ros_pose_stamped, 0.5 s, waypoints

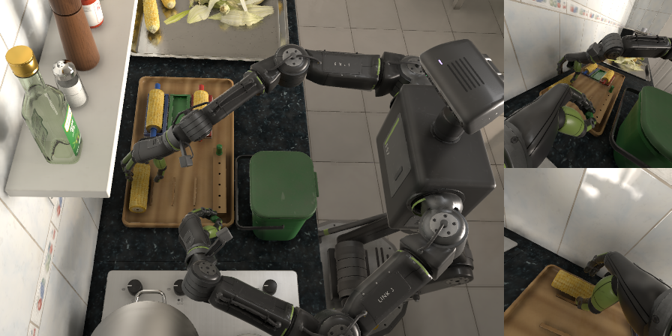R 733 -2 87, 20 21 -96, 98 3 21, 53, tips 15 13 124, 23 80 125, 6 81 125, -10 40 66, -22 40 59. L 540 140 145, -46 -59 -66, -76 65 -5, 7, tips 15 -35 124, 24 -56 125, 7 -60 126, -11 -43 56, -22 -42 51. Base. Camera 520 642 1227, -6 -51 -86, -100 -1 7
right_pose: {position: {x: 0.7334, y: -0.0015, z: 0.0874}, orientation: {x: -0.681, y: -0.717, z: -0.146, w: 0.003}}
right_gripper: {position: 0.0527}
right_thumb: {thumb_x: 0.0152, thumb_y: 0.0129, thumb_z: 0.1242}
right_index: {index_x: 0.0235, index_y: 0.0804, index_z: 0.1251}
right_middle: {middle_x: 0.0060, middle_y: 0.0808, middle_z: 0.1254}
right_ring: {ring_x: -0.0098, ring_y: 0.0402, ring_z: 0.0662}
right_little: {little_x: -0.0218, little_y: 0.0396, little_z: 0.0593}
left_pose: {position: {x: 0.5403, y: 0.1404, z: 0.1454}, orientation: {x: 0.374, y: -0.830, z: 0.193, w: 0.366}}
left_gripper: {position: 0.0073}
left_thumb: {thumb_x: 0.0155, thumb_y: -0.0354, thumb_z: 0.1239}
left_index: {index_x: 0.0236, index_y: -0.0556, index_z: 0.1249}
left_middle: {middle_x: 0.0069, middle_y: -0.0598, middle_z: 0.1256}
left_ring: {ring_x: -0.0106, ring_y: -0.0429, ring_z: 0.0556}
left_little: {little_x: -0.0221, little_y: -0.0416, little_z: 0.0507}
base: {forward: 0.0000, left: 0.0000, turn_left: 0.000}

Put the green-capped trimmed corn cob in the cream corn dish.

right_pose: {position: {x: 0.7396, y: -0.0008, z: 0.0580}, orientation: {x: -0.681, y: -0.718, z: -0.146, w: 0.002}}
right_gripper: {position: 0.0529}
right_thumb: {thumb_x: 0.0150, thumb_y: 0.0124, thumb_z: 0.1244}
right_index: {index_x: 0.0239, index_y: 0.0802, index_z: 0.1255}
right_middle: {middle_x: 0.0064, middle_y: 0.0806, middle_z: 0.1258}
right_ring: {ring_x: -0.0098, ring_y: 0.0402, ring_z: 0.0659}
right_little: {little_x: -0.0216, little_y: 0.0396, little_z: 0.0594}
left_pose: {position: {x: 0.5403, y: 0.1407, z: 0.1455}, orientation: {x: 0.374, y: -0.830, z: 0.194, w: 0.367}}
left_gripper: {position: 0.0000}
left_thumb: {thumb_x: 0.0155, thumb_y: -0.0514, thumb_z: 0.1179}
left_index: {index_x: 0.0226, index_y: -0.0485, index_z: 0.1219}
left_middle: {middle_x: 0.0059, middle_y: -0.0488, middle_z: 0.1206}
left_ring: {ring_x: -0.0108, ring_y: -0.0432, ring_z: 0.0552}
left_little: {little_x: -0.0214, little_y: -0.0408, little_z: 0.0513}
